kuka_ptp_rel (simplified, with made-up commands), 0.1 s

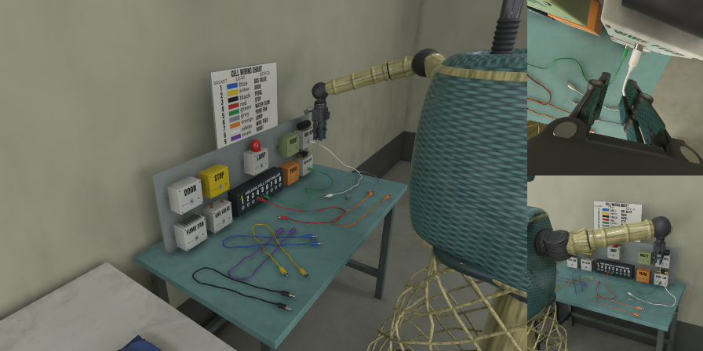R joints 110 58 53 81 -76 -73 16, 807 -544 252, -1 0 -100, 3 -100 0, 27. Torso joints 754. Base. Camera -26 971 775, 58 -71 -40, -79 -61 -3

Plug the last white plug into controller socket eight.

PTP_REL {A1 0.86, A2 1.66, A3 -0.26, A4 4.51, A5 -1.74, A6 0.14, A7 2.10}
GRIP(29.6)
